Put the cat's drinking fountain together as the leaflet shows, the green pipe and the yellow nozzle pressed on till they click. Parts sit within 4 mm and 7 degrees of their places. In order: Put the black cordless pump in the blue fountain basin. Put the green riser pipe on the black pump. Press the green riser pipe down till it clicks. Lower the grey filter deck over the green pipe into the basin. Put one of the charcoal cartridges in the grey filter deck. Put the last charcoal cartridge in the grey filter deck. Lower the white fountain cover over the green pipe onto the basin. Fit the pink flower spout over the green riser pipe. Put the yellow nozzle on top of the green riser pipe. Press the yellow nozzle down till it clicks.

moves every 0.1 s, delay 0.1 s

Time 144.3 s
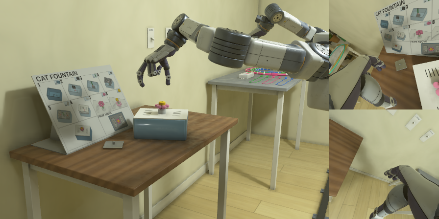C513 R608527664500600500431500573096t515488623i521606624m504606625r487607622l472604602e696507679 L495542549500600500596500529081t515502624i524406625m506405625r490460566l478461559e547507478

hold
hold
hold
hold
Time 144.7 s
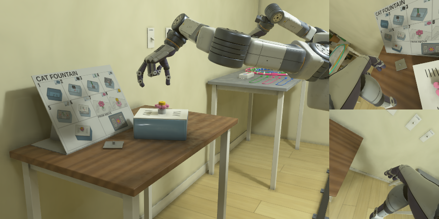C513 R608527664500600500431500573096t515488623i521606624m504606625r487607622l472604602e696507679 L495542549500600500596500529081t515502624i524406625m506405625r490460566l478461559e547507478

hold
hold
hold
hold
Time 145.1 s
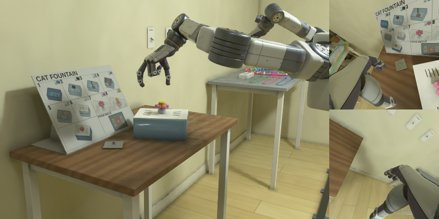C513 R608527664500600500431500573096t515488623i521606624m504606625r487607622l472604602e696507679 L495542549500600500596500529081t515502624i524406625m506405625r490460566l478461559e547507478

done
